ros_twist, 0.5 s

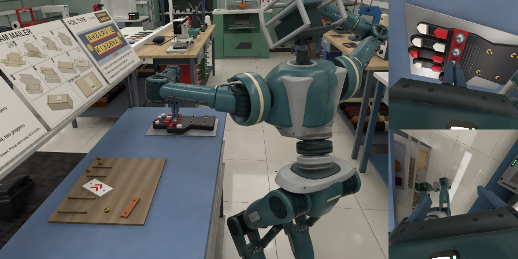R 310 -311 322, 0 0 -100, 0 -100 0, 110. L 517 287 68, 1 1 -100, -56 -83 -1, 4. Base. Camera -787 801 646, 82 -38 -43, -44 -90 -5

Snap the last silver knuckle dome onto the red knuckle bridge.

right_twist: {linear: {x: 0.000, y: 0.000, z: 0.000}, angular: {x: 0.00, y: 0.00, z: 0.00}}
right_gripper: {position: 0.110}
left_twist: {linear: {x: 0.000, y: 0.001, z: 0.031}, angular: {x: 0.00, y: 0.00, z: 0.00}}
left_gripper: {position: 0.007}
cmd_vel: {linear: {x: 0.000, y: 0.000}, angular: {z: 0.000}}
